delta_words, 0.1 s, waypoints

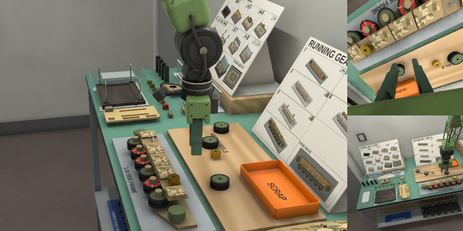R 50 496 985, 0 100 0, -5 0 100, 34. Base. Camera 580, 0 39 92, 100 0 0

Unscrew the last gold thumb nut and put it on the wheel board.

R left 23 near 41 cw 17 B500499500
